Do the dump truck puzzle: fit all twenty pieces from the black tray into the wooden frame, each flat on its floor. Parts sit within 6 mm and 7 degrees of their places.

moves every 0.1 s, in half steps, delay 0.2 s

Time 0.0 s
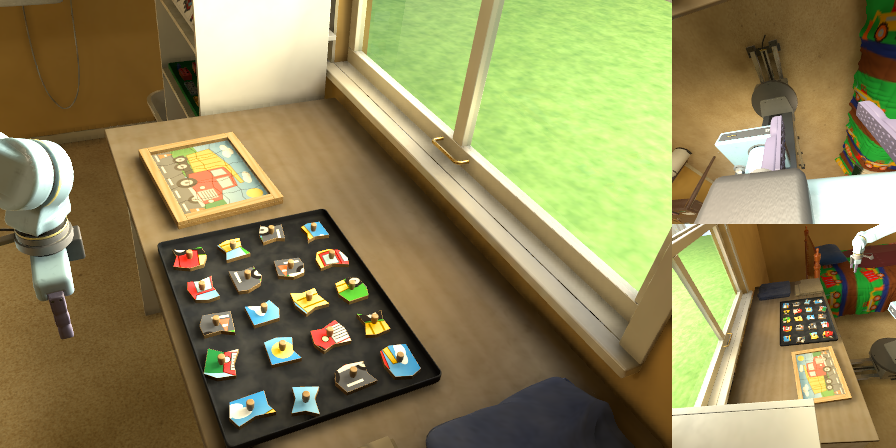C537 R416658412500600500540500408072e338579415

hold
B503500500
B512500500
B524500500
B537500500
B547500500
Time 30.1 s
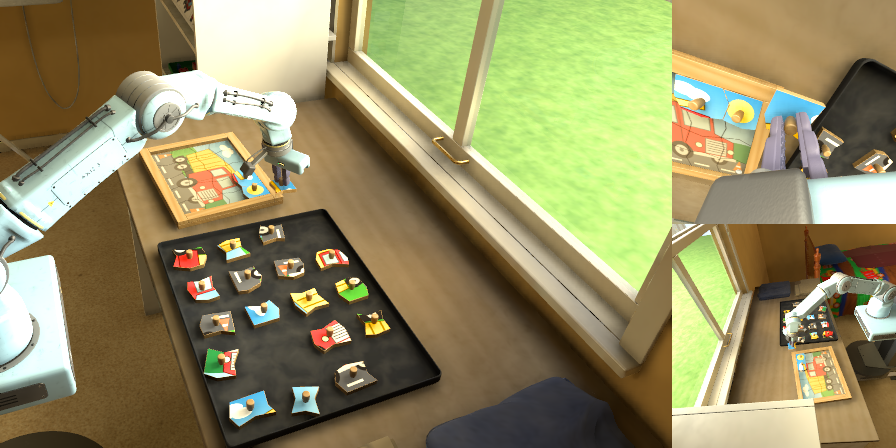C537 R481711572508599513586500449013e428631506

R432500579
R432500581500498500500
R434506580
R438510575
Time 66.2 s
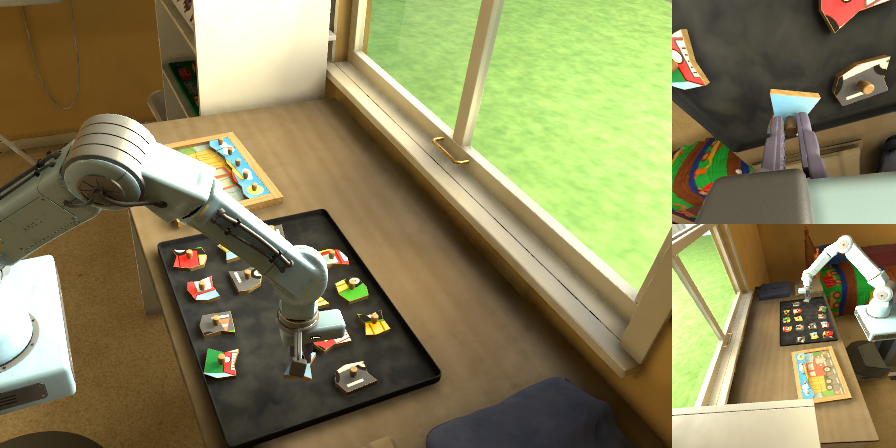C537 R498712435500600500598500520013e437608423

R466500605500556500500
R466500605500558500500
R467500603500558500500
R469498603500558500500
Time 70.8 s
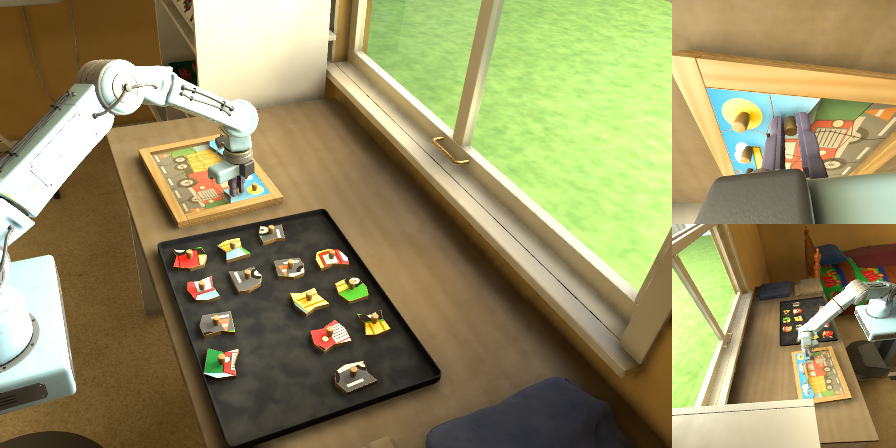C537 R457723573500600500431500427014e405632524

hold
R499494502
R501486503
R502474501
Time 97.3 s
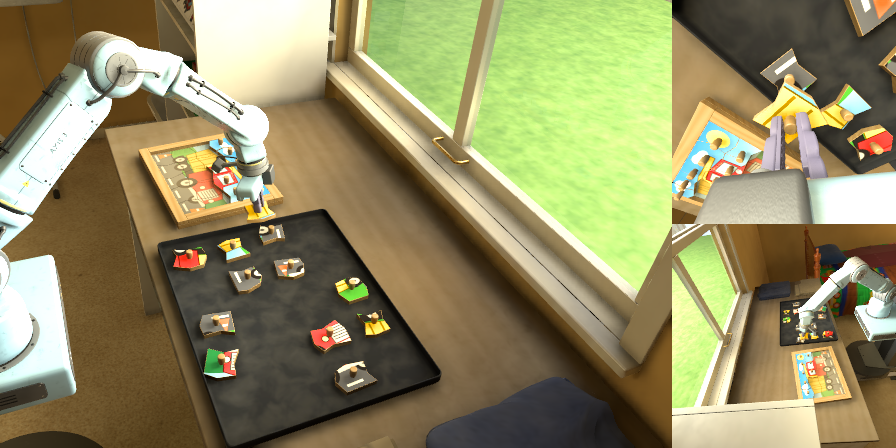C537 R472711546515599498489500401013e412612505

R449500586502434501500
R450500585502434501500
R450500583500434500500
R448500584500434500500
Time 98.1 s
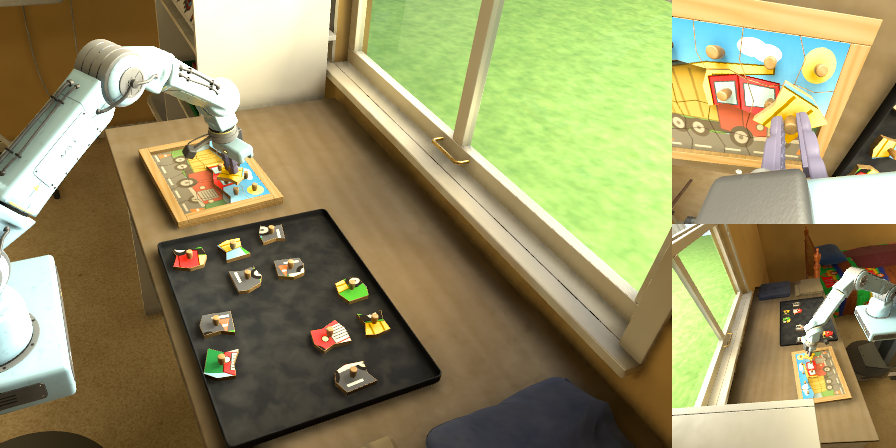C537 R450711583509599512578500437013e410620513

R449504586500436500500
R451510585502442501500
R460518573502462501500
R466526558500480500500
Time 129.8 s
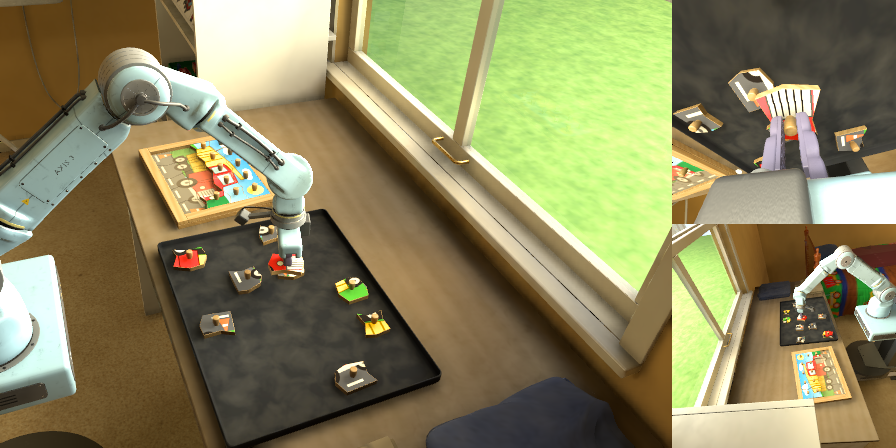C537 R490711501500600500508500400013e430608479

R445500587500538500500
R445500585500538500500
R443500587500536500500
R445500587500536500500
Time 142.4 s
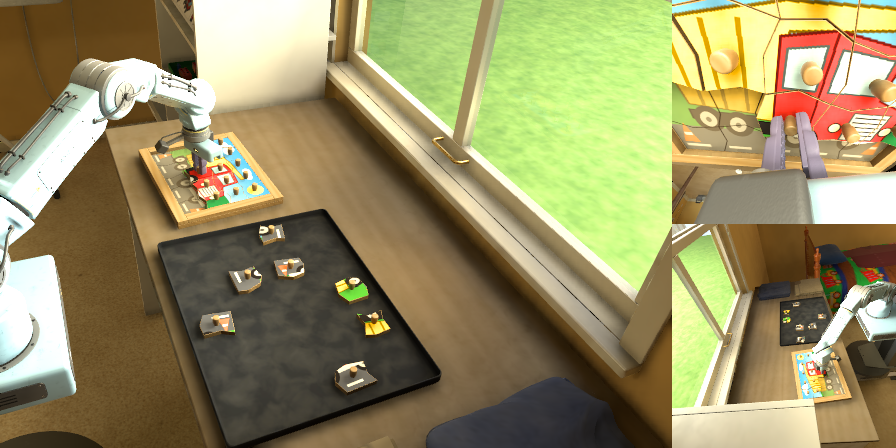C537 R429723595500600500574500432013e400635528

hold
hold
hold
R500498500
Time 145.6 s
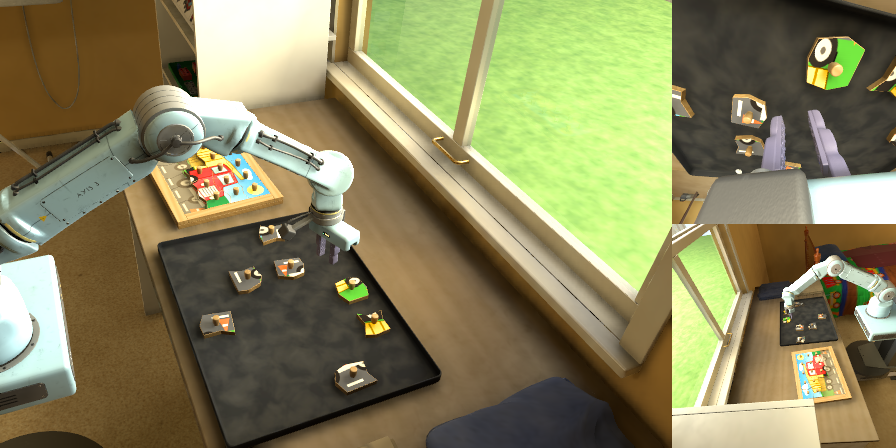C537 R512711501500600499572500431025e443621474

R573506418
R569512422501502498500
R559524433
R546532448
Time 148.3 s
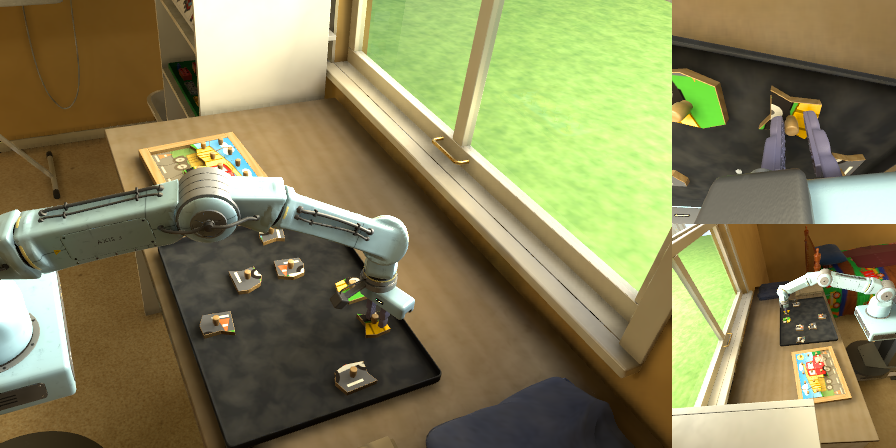C537 R536726473500600500572500431015e460649459

hold
R500500500500500500496
hold
hold
hold
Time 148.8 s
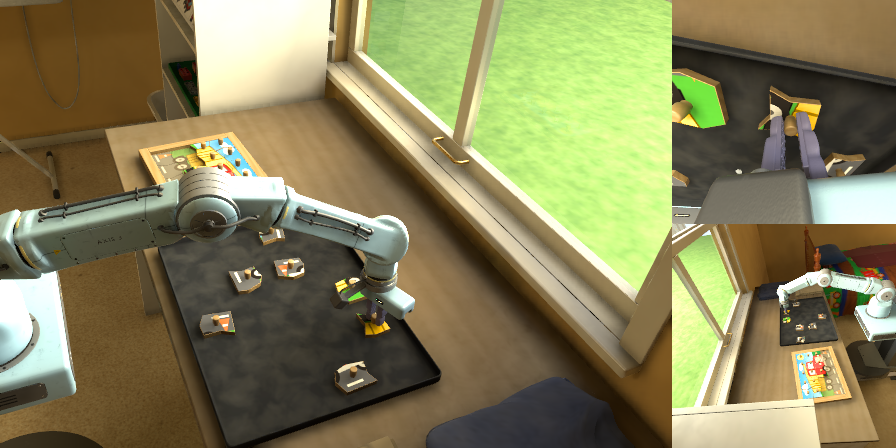C537 R536726473500600500572500431013e460649458

hold
R499480502
R496460505
R481440521500494500500
R464438541500488500500
R446450562500480500500
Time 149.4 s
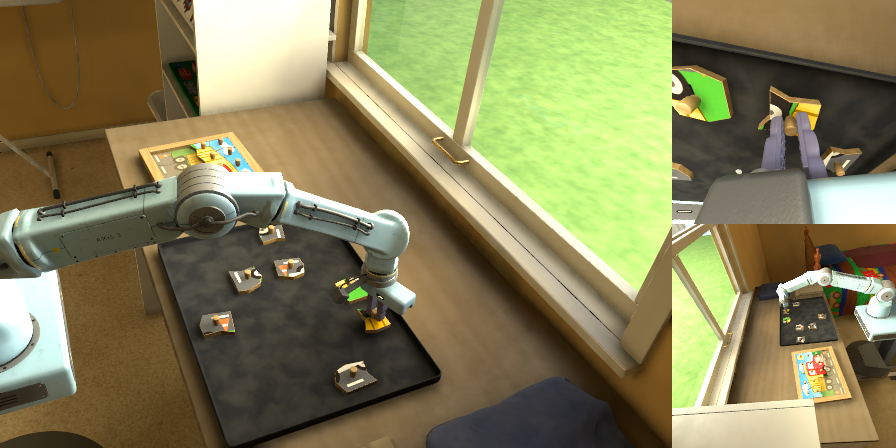C537 R535720474500600500573500431013e457642459

R433472577500470500500
R427490582499466502500
R425496583500466500500
R425500583500466500500
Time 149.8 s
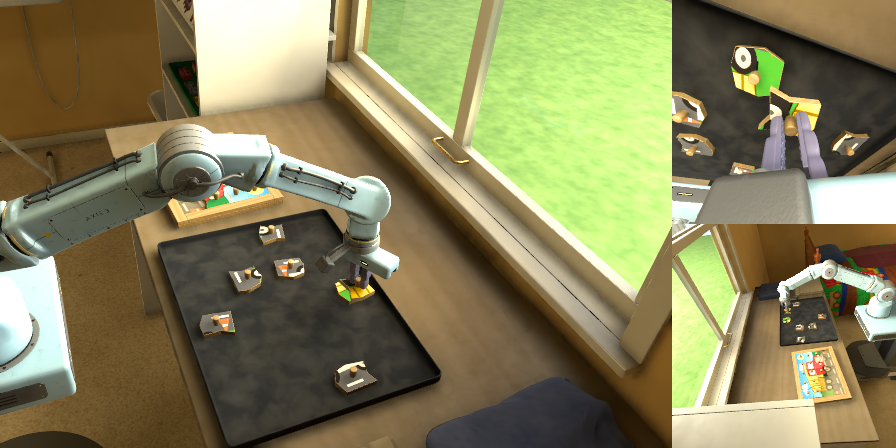C537 R525711486500600500582500443013e452630464

R427500584500466500500
R427500582500466500500
R427500584500466500500
R427500584500466500500
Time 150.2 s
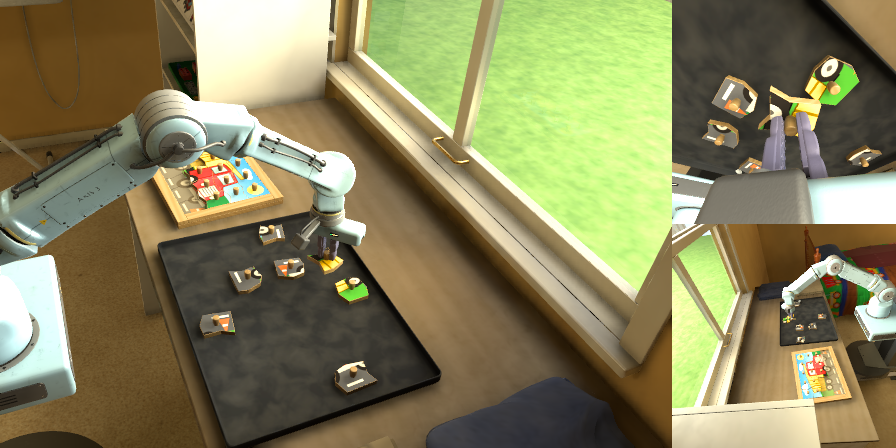C537 R508711505500600500594500466013e444621472

R427500584499466502500
R427500582499466502500
R427500584500464500500
R429500582500466500500
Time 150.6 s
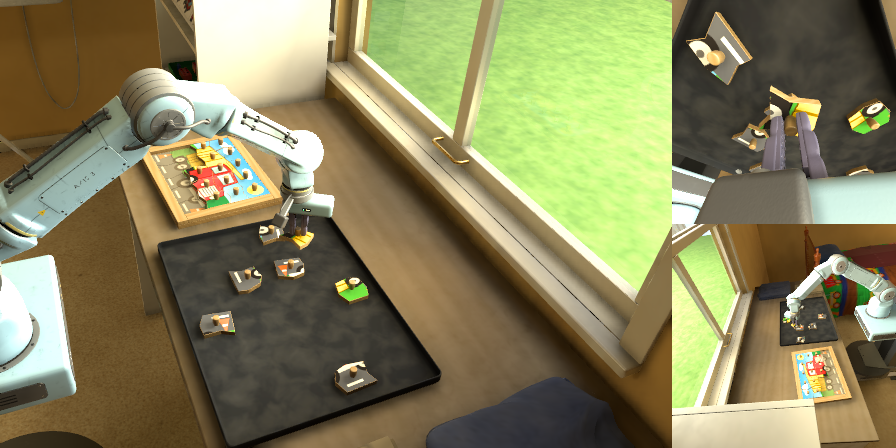C537 R492711523500600500600500491013e437617480

R427500584500466500500
R429500582500466500500
R429500582500466500500
R429500584500466500500
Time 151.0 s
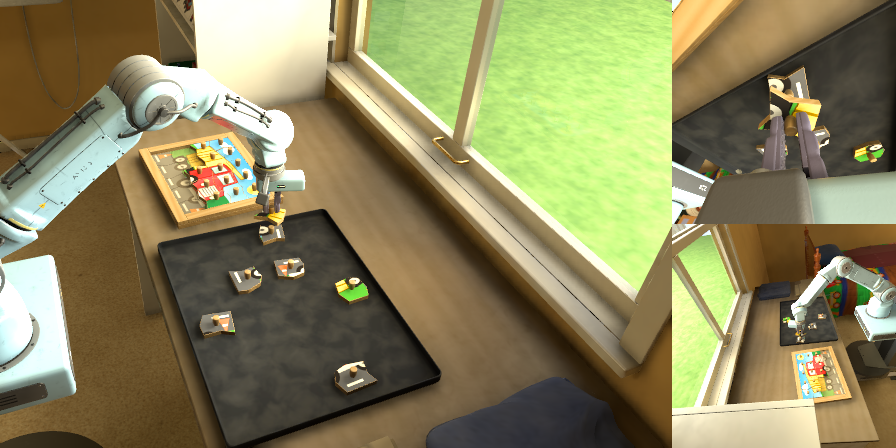C537 R476711541500600499598500518013e431616489

R429500584500466500500
R426500585502464501500
R427500584502466501500
R429500582500466500500
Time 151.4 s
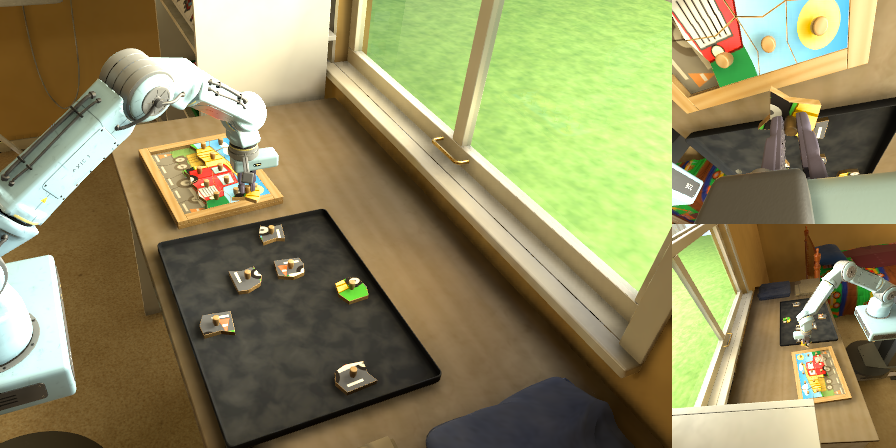C537 R461711560500600499590500543013e425618499

R426500585500466500500
R428500586500466500500
R428500586500466500500
R429504584500466500500
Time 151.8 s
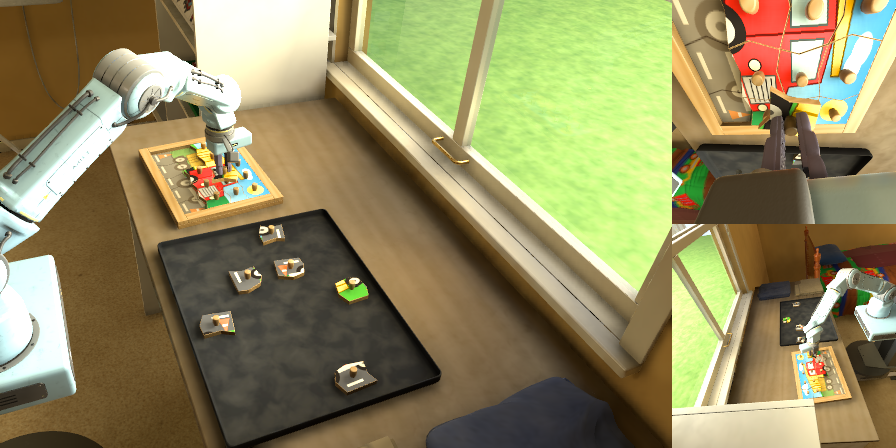C537 R445711578500600499576500565013e418623510

R432508581500470500500
R441518571500480500500
R455528555502490501500
R473530531
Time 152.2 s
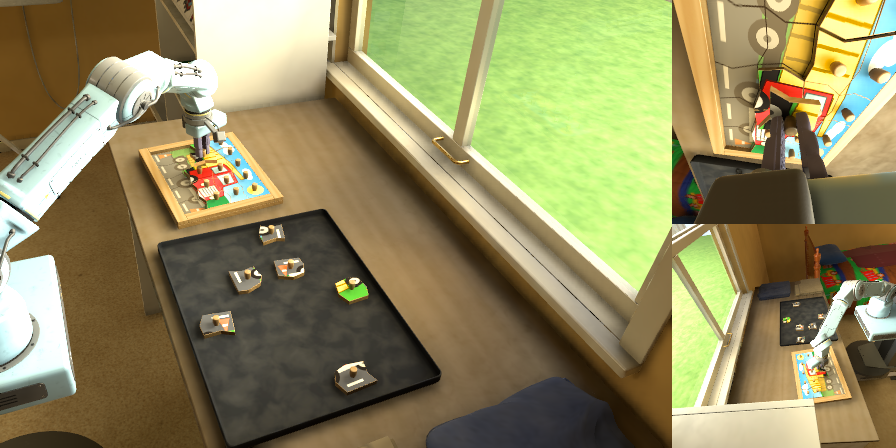C537 R429712597500600499557501582013e409633523

R489526513
R497516503
R499508502
hold
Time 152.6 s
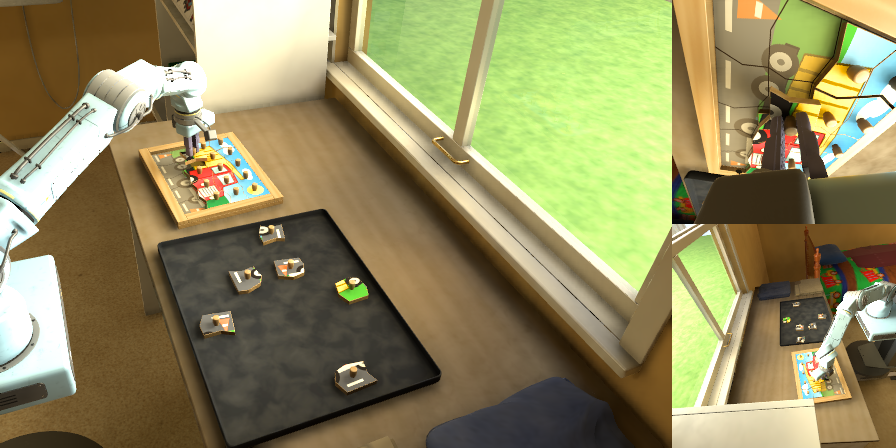C537 R423718605500600500554500584013e405642529

hold
hold
hold
R496502499498500499500
R492504499
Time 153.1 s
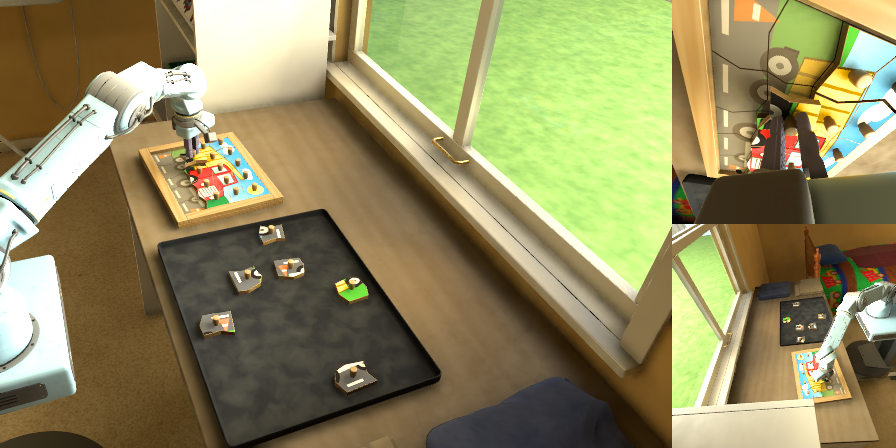C537 R423719605500600500554500584013e405643529

R489506501
R491506501
R496508501
R500510500
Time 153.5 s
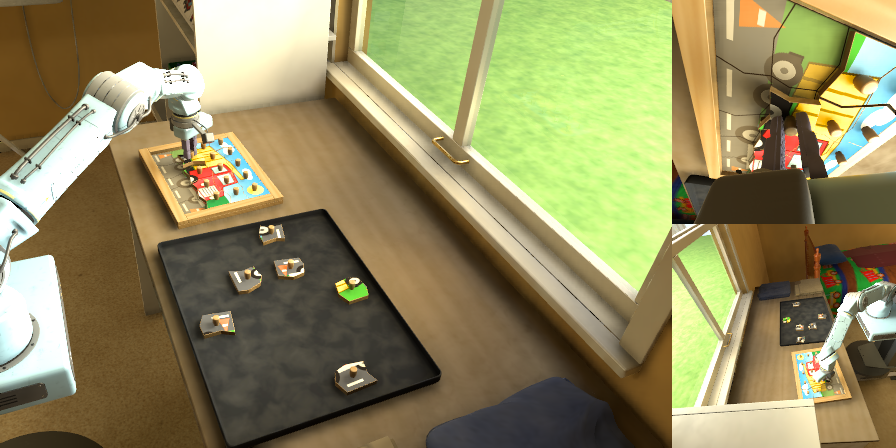C537 R421720605500600499554501584013e404643529

R500510500
R502510501
R504508499
R507508498
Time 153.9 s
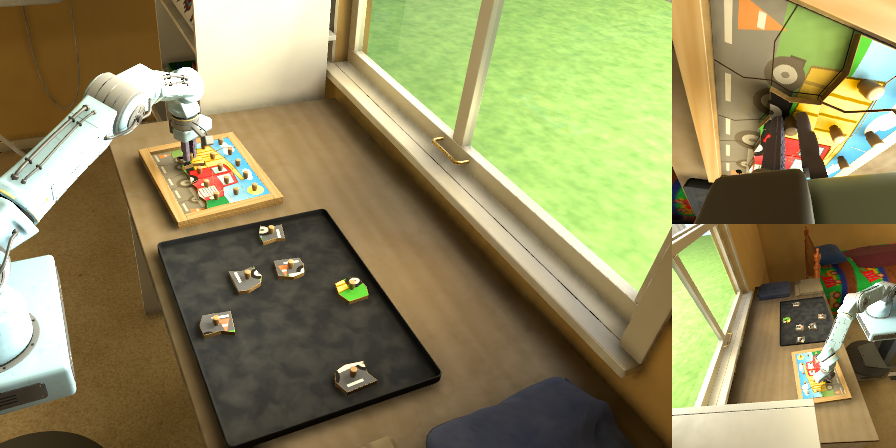C537 R421722605500600499554501584013e404644530

R505506497
R501506498
R500502500
hold
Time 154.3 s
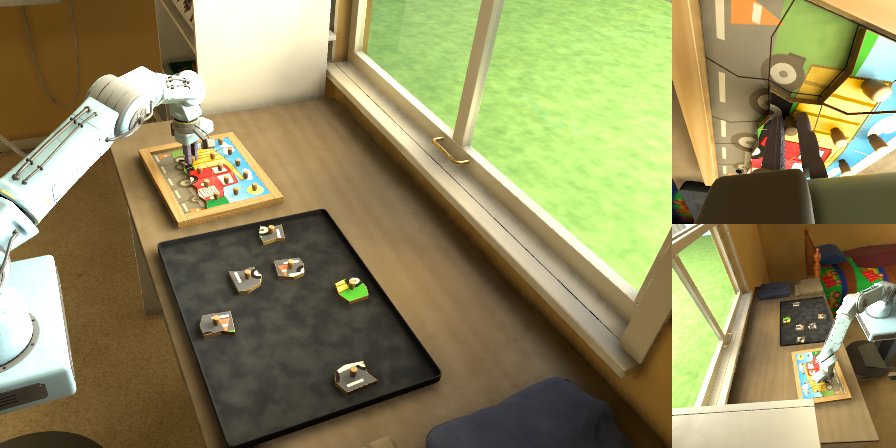C537 R422723605500600499554501584013e404645530

hold
R500502500500500500512
hold
hold
hold
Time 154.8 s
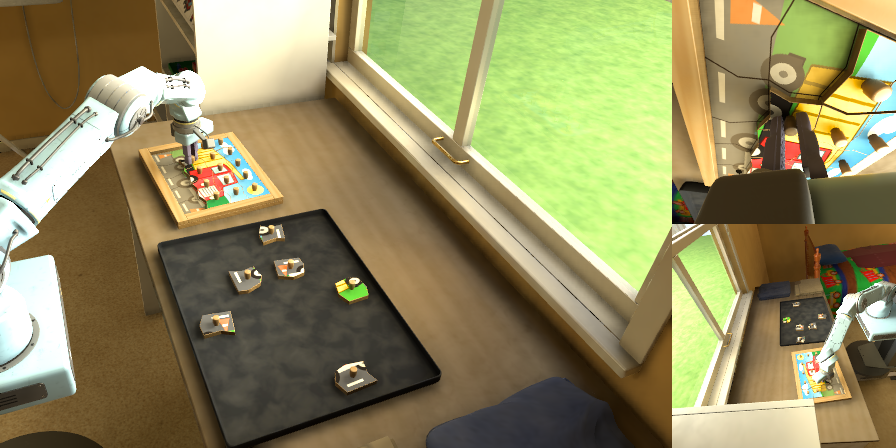C537 R422723605500600499554501584016e404645530

R498496499
R499490497
R499480497
R501468496
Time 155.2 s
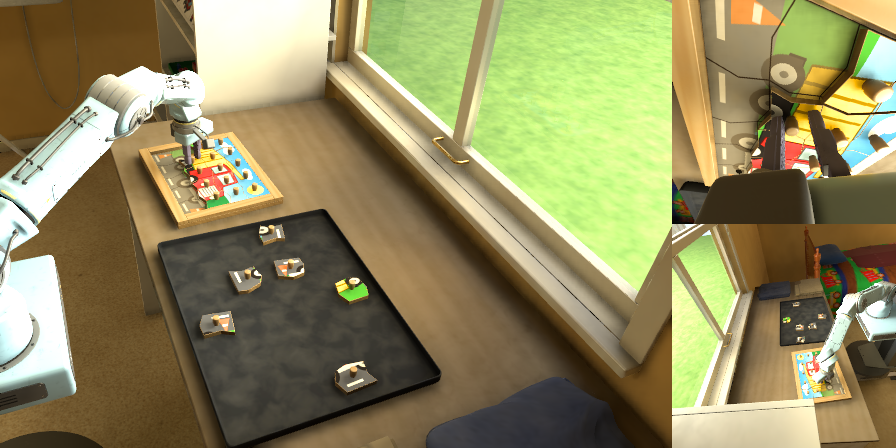C537 R421723605500600499554501584025e404645530

R514458483498502499500
R536452459498504499500
R558462439499508497500
R570478426499514497500
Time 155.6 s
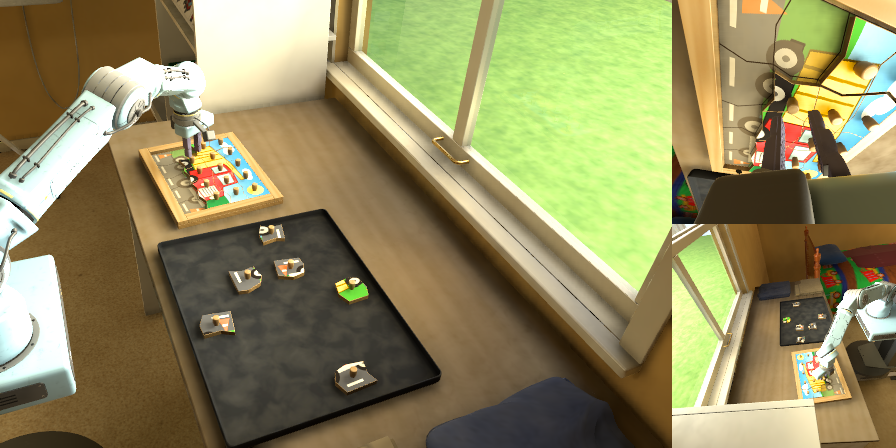C537 R424715602501600499555501584025e405640528

R574492421497518497500
R576496420497520497500
R576498420497520497500
R576500420497520497500
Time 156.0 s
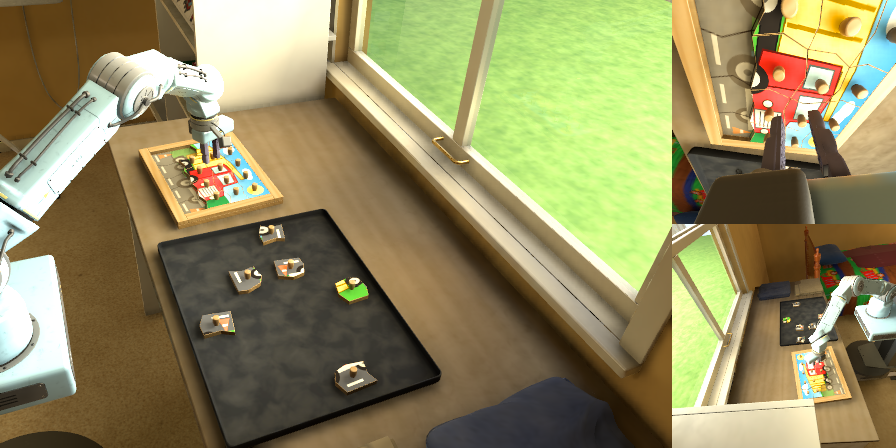C537 R439711586502600497564501577025e412628517

R576502420497518497500
R575500419497518497500
R575500419495520496500
R576500420495520496500
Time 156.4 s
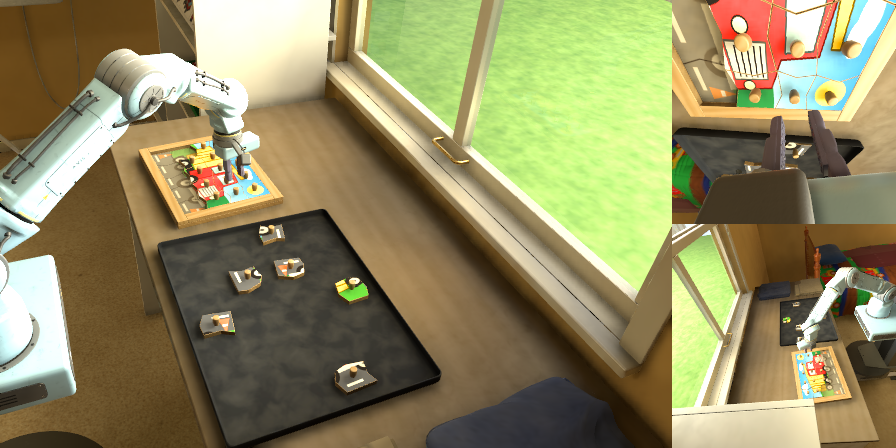C537 R455711568504600495574501567025e420622507

R576500422497518497500
R577498418497518497500
R576500420495520496500
R576500421495520496500
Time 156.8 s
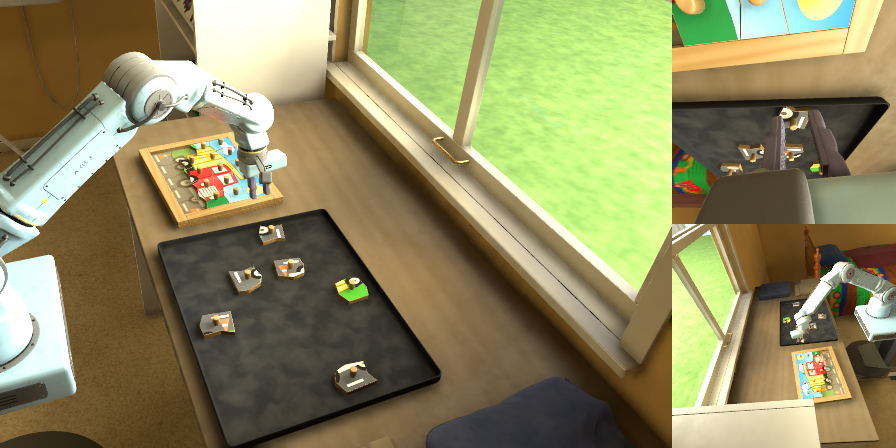C537 R472711550506599491583500556025e427619498

R576500420496518499500
R577500418496518499500
R576500420495520496500
R574500421495520496500
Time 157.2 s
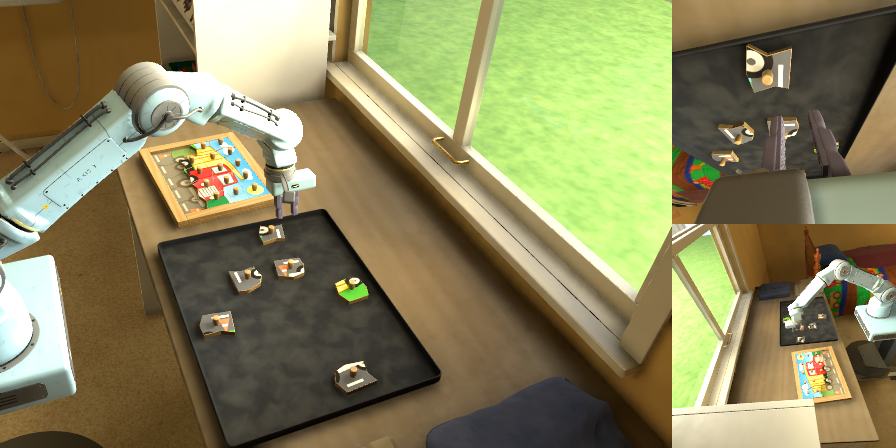C537 R488711532505599487590501543025e433619490

R576500420496518499500
R576500422496518499500
R576502421494518498500
R575508423494518498500
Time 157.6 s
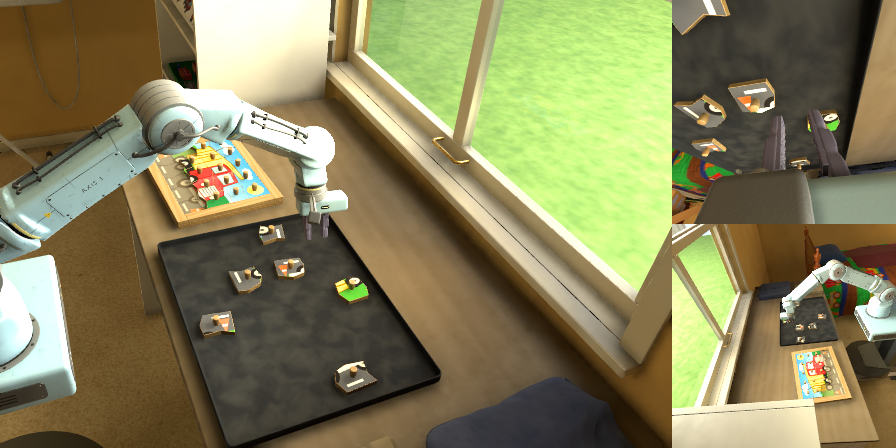C537 R505711515505598483596500529025e440623483

R569518430496514499500
R554526442
R538532462500502500500
R519532481500502500500
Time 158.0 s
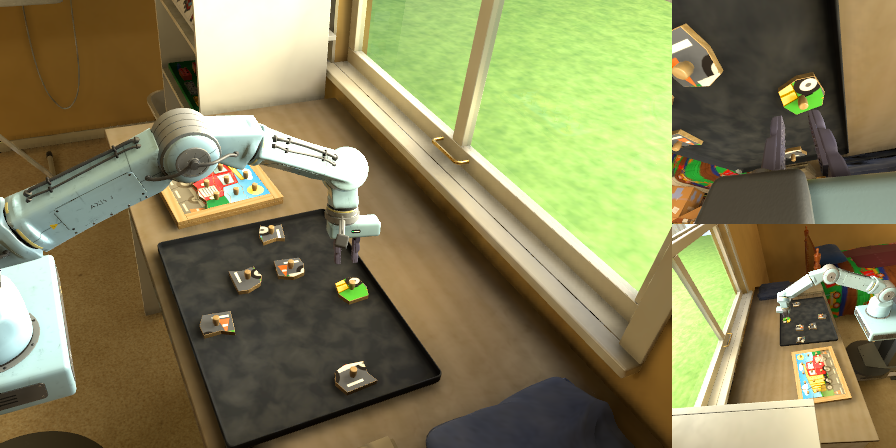C537 R520714499504598479598500518025e448633477

R506524496
hold
hold
hold
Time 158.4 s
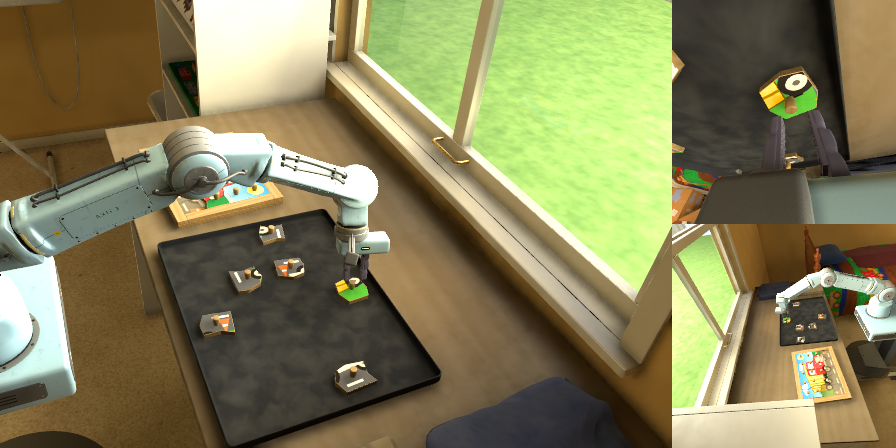C537 R524719495503598479598501517025e452639475

R500500500
R499502502
R497508503
R497516503501498498500
R499522502
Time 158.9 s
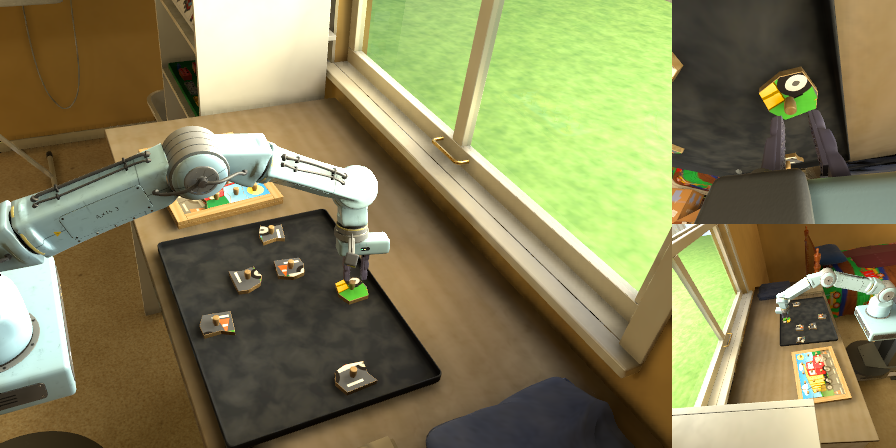C537 R524720495503598479598500517025e452639475

R502522501500500500500
R504518501
R502510501
hold
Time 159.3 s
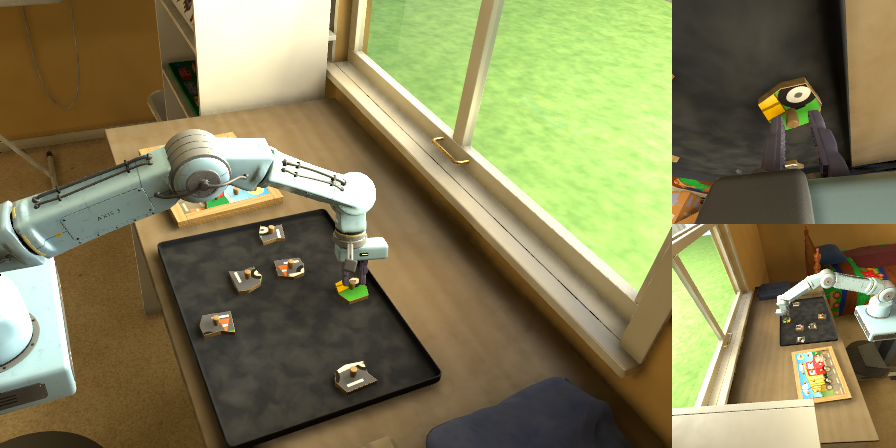C537 R524724495504598479598500518025e453641475

R500500500
hold
hold
R500500500500500500485
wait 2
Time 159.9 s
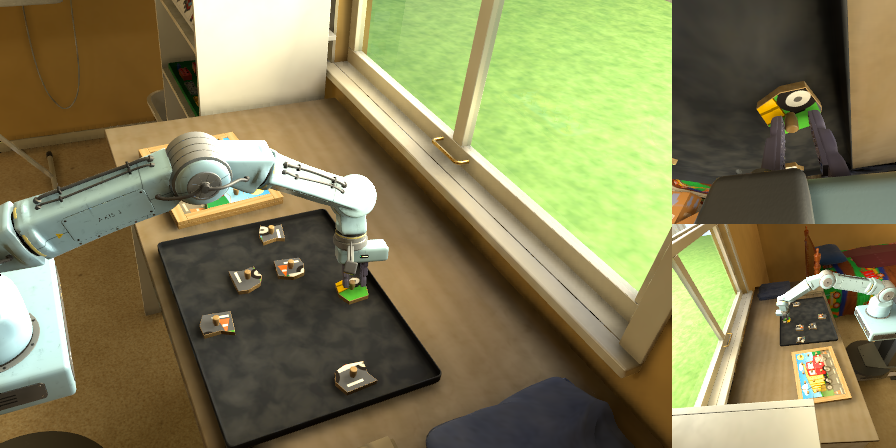C537 R524725495504598479598500518025e453642476

hold
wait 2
R500500500500500500496
hold
hold
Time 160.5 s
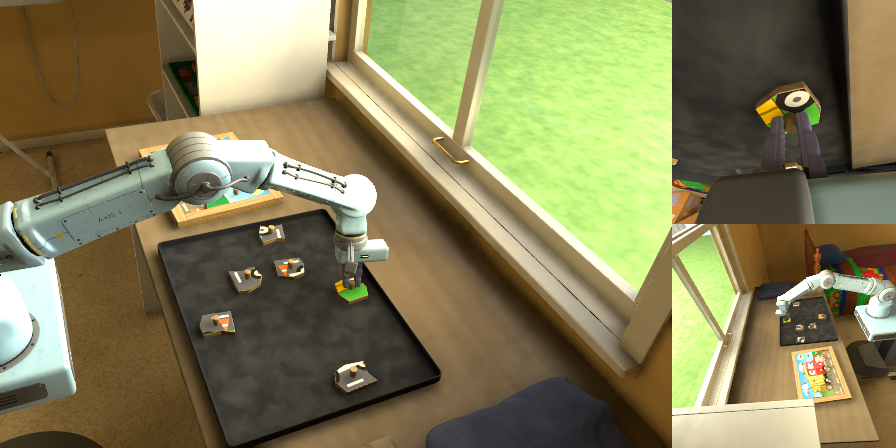C537 R524725495504598479598500518013e453642476

hold
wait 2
R500480500
R496460505500502500500
R480444523500510500500
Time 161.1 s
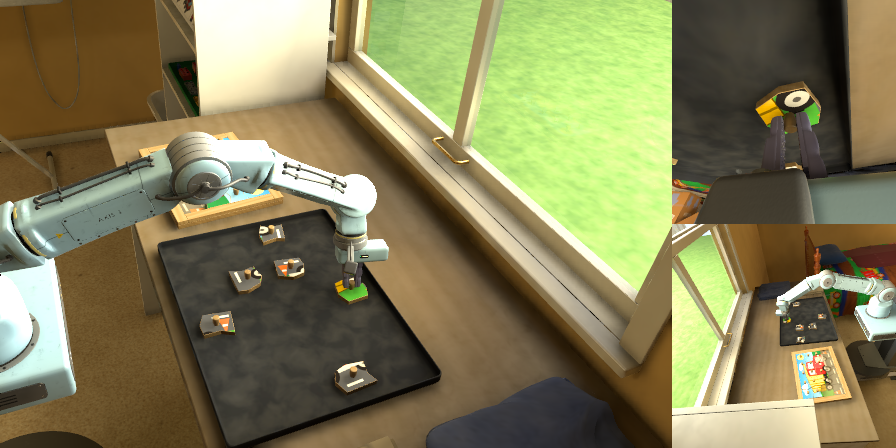C537 R524725495504598479598500518013e453642476

R461442544500520500500
R444454564500538500500
R431476577500554500500
R426492585499562502500
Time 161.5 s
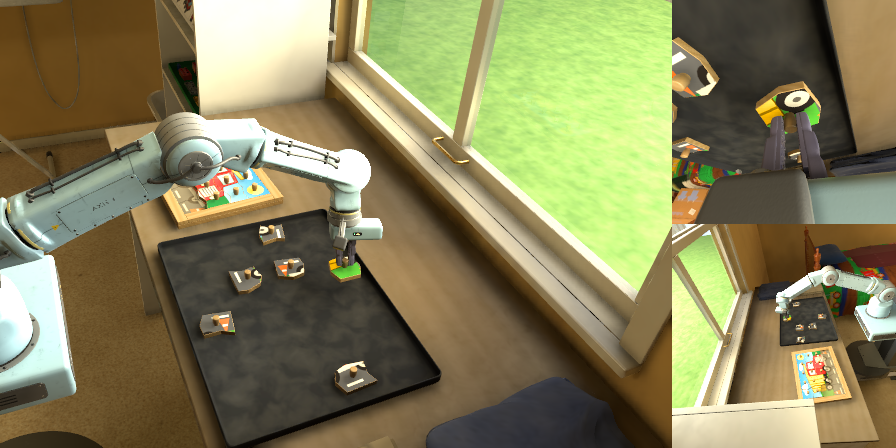C537 R516712504501598480600499501013e447633480

R426496585499566502500
R426500587499566502500
R426500587500566500500
R428500586500566500500
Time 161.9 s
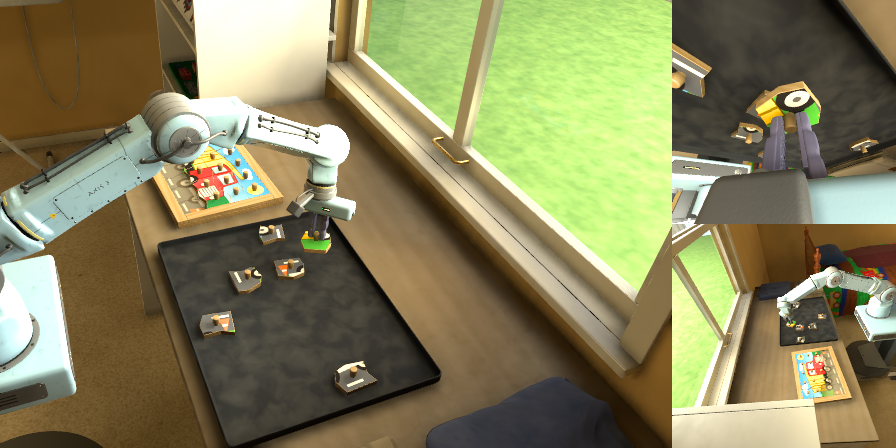C537 R502711520492598481592500460013e442632489

R428500586499566502500
R426500585499566502500
R428500586500568500500
R428500586500568500500
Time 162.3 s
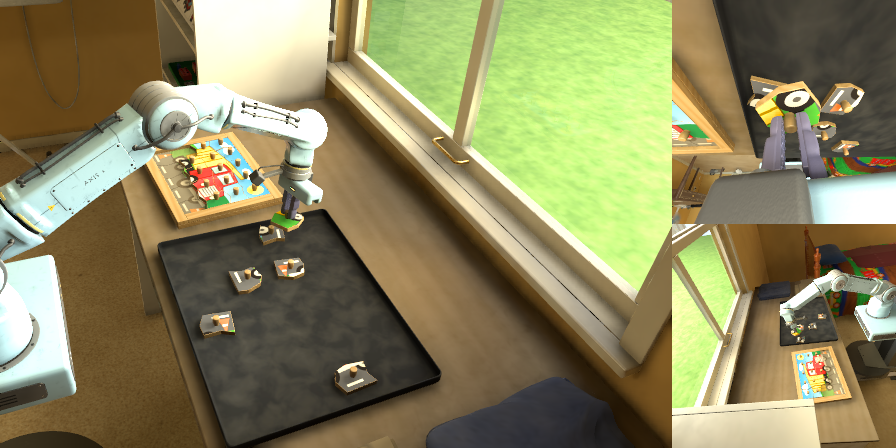C537 R486711540483598487561500421013e435631499

R426500587499568502500
R426498585500566500500
R427500588500568500500
R429500584500568500500
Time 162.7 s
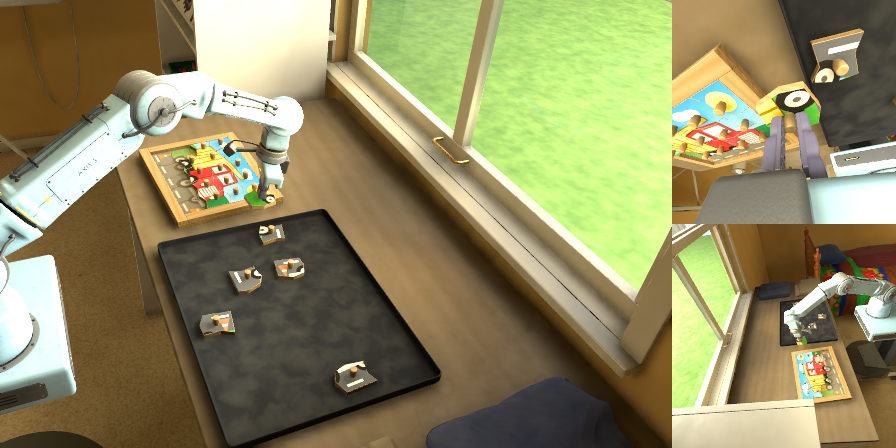C537 R470711559479598496514499401013e426630508

R429500584500568500500
R427498584502568501500
R429500584502568501500
R429500582500568500500
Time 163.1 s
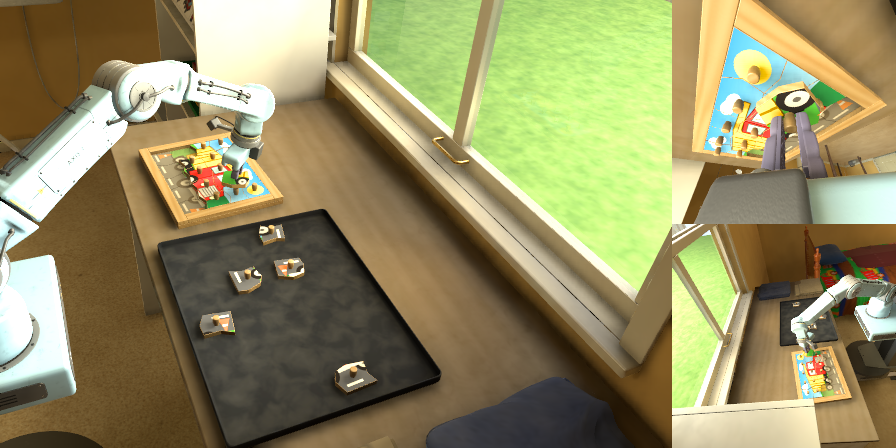C537 R454711578480598507464500407013e415630517

R427500582499568502500
R425500583502568501500
R427500582500566500500
R427504582500564500500
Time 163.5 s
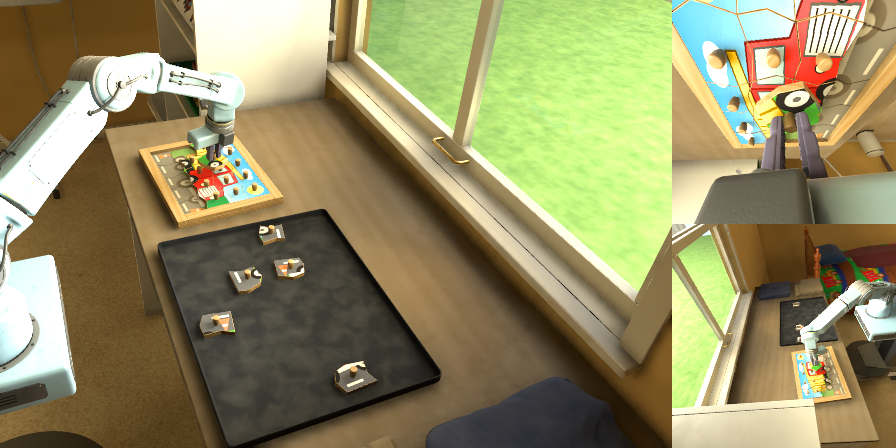C537 R438711596486598516423499437013e401631525

R431508578500558500500
R438516568502540501500
R452524552502520501500
R473526531500508500500
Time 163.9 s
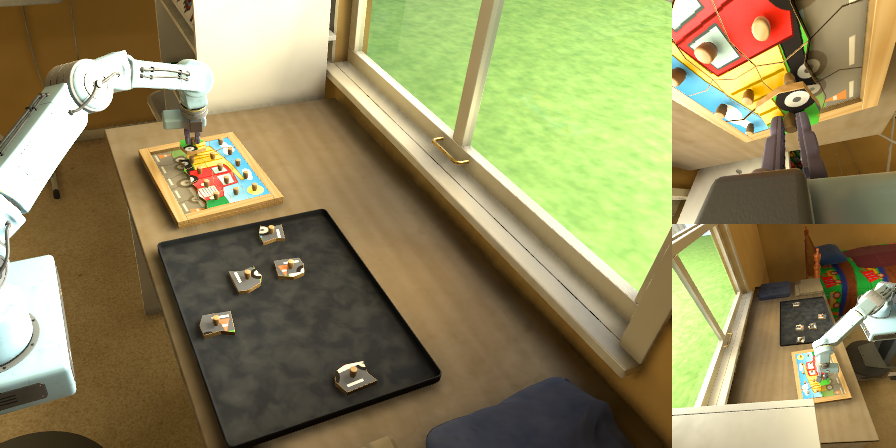C537 R421713615495598521402500478013e385641535

R487524515
R498516506
R499508502
hold
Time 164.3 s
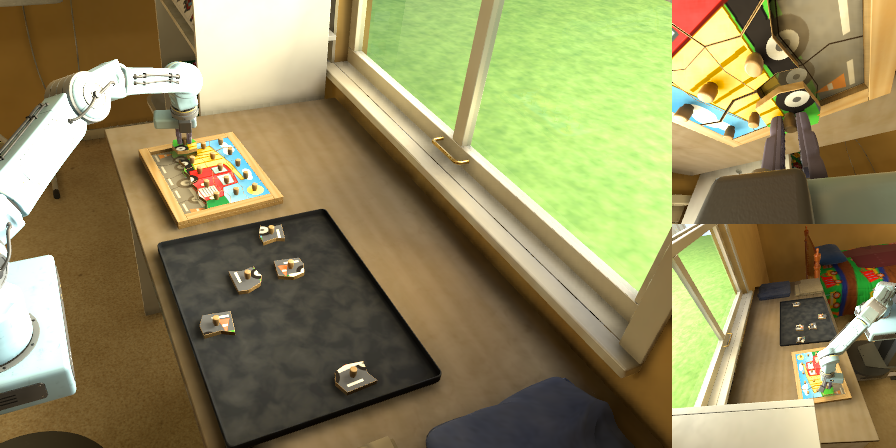C537 R417718619496598521402500482013e383648538

hold
hold
R501500498
R499502496
R496504492500498500500
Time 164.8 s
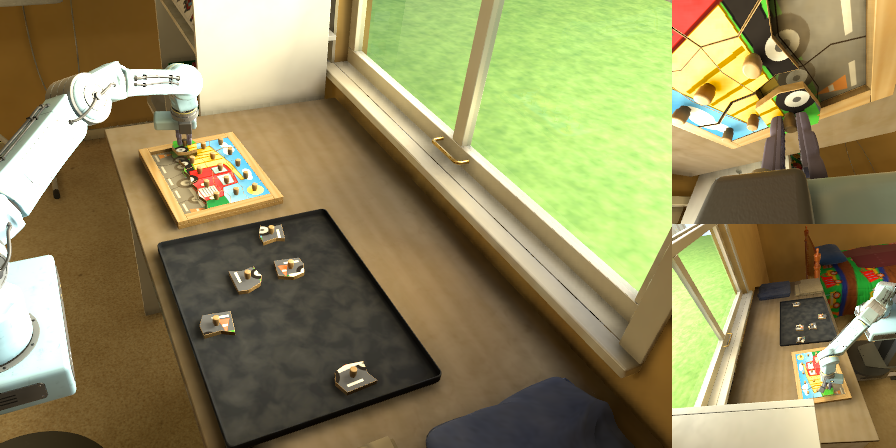C537 R417718619496598521402500482013e383648538

R494506492
R497508495
R501512498
R502512501
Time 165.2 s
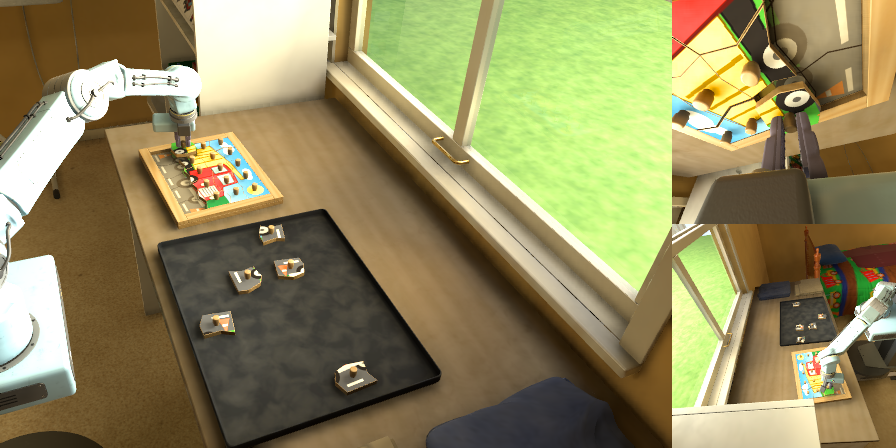C537 R416719618495598521402500481013e382646537

R502510501
R504508501501500498500
R504508501
R501508503
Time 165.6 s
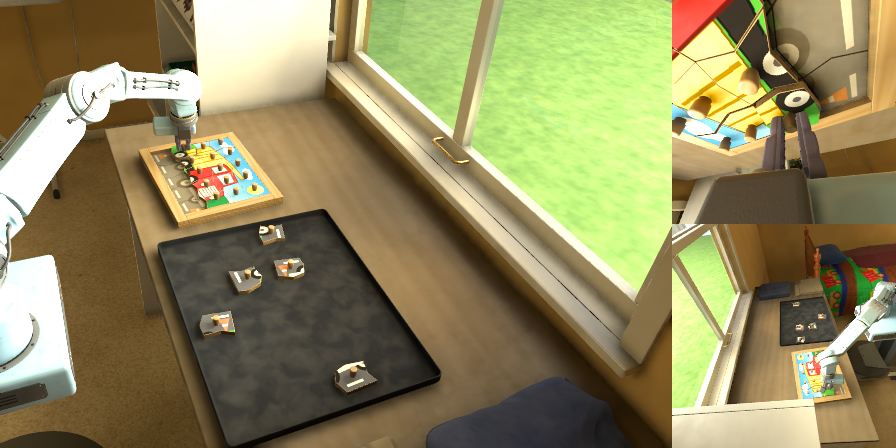C537 R417721618496598521402500481013e383647538

hold
R502502501
hold
hold
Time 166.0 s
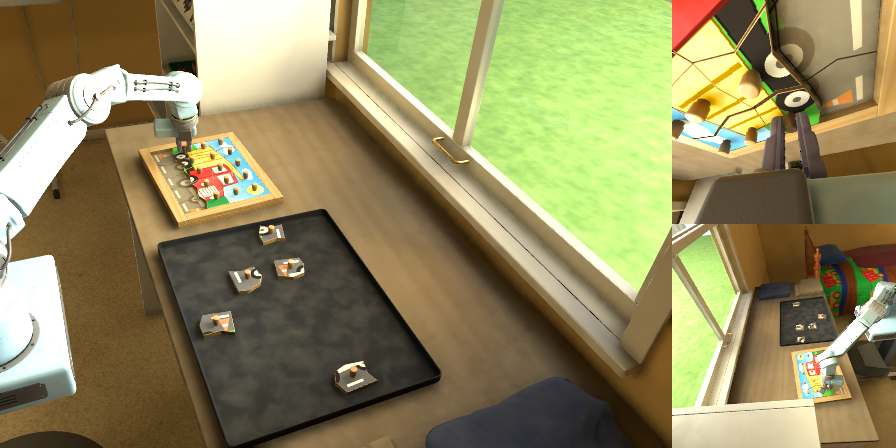C537 R417722619496598522402500481013e383648538

R500500500500500500512
hold
hold
hold
hold
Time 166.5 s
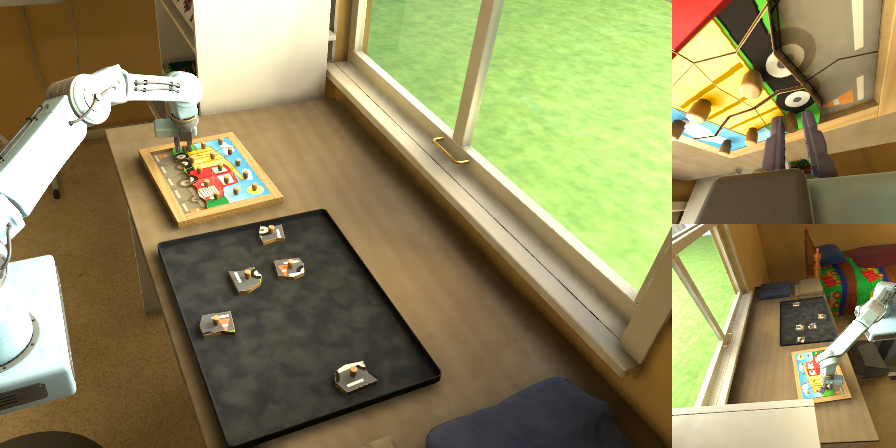C537 R417722618496598522402500481023e383648538

R500498500
R503492499
R504478499
R504466499
R514458482498498499500
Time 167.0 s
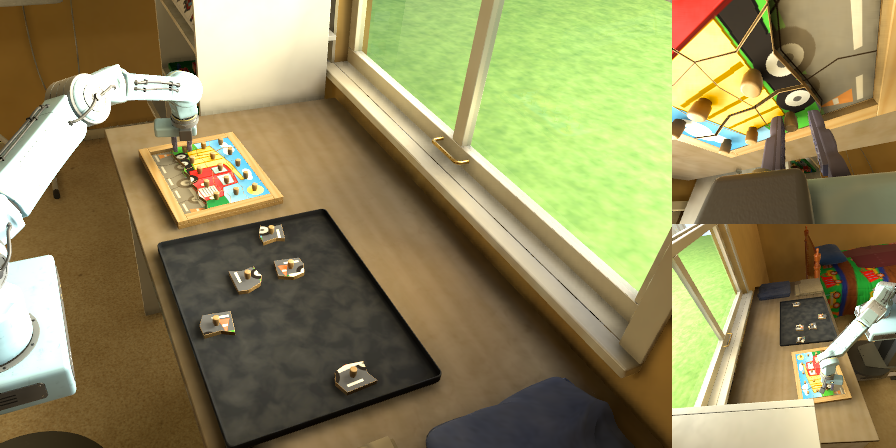C537 R417722618496598521402500481025e383648538

R532456454498492499500
R549466432498482499500
R556482419496472501500
R561494417494466500500
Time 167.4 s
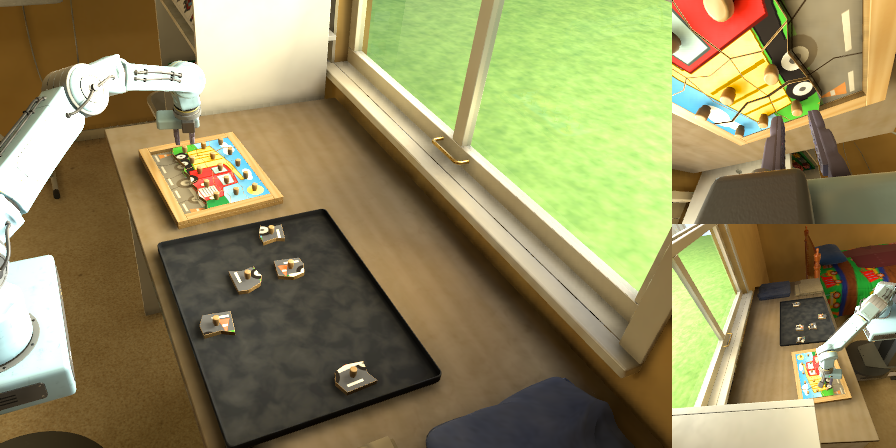C537 R421713614496598521402501478025e384640535

R561498415494462498500
R559500416495462496500
R559500416495464496500
R561500415495464496500
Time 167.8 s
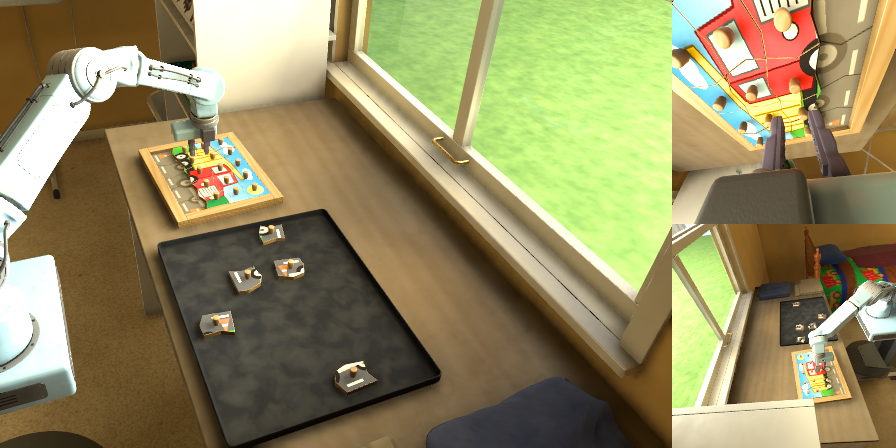C537 R434711596492598516411500455025e392628528

R561500417495464496500
R561500417495462496500
R561500417495462496500
R559502416495464496500
